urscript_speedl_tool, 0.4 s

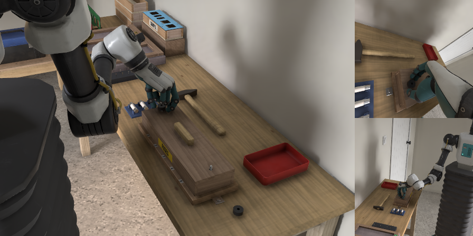R -38 618 1003, 1 100 0, 97 0 -24, 30, tips 15 24 124, 24 69 125, 6 70 126, -10 40 66, -21 39 60. Base. Camera 1504, 1 55 83, 100 -1 0

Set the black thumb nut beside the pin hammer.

speedl(in_tool([0.003, -0.002, 0.001, 0.00, 0.00, -0.02]), a=5)
rq_move(193)
set_thumb([0.002, 0.012, -0.001])
set_index([0.000, -0.009, 0.000])
set_middle([0.000, -0.014, 0.002])
set_ring([0.000, 0.000, 0.000])
set_little([0.000, 0.000, 0.000])
set_base([0.000, 0.000, 0.000])
